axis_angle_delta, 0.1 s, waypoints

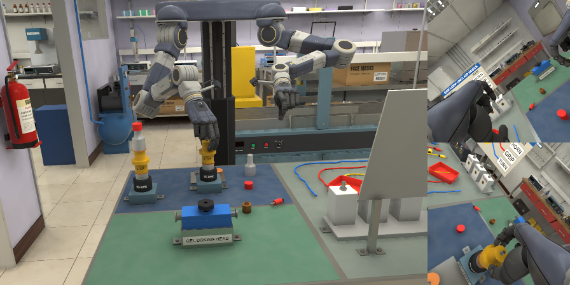R 534 -132 153, 0 -1 -100, 93 36 0, 39, tips 15 20 124, 24 74 125, 6 74 125, -10 40 66, -22 39 59. L 491 127 212, 51 -10 -85, -84 17 -52, 34, tips 15 -13 109, 15 -81 110, 6 -43 74, -10 -40 66, -22 -39 59. Base. Camera 1572 -254 488, -94 13 -30, 14 99 -3

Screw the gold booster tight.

right position: 0.2 0.0 0.1; rotation: 0.03 0.02 1.00 13.4; gripper: 3.9; thumb: 0.0 0.0 0.0; index: 0.0 -0.1 0.0; middle: -0.1 -0.1 0.0; ring: 0.0 0.0 0.0; little: 0.0 0.0 0.0
left position: 0.0 0.0 0.0; rotation: -0.03 -0.37 -0.93 0.6; gripper: 3.5; thumb: 0.0 0.0 0.0; index: 0.0 0.0 0.0; middle: 0.0 0.0 0.0; ring: 0.0 0.0 0.0; little: 0.0 0.0 0.0
base: 0.0 -0.1 0.0
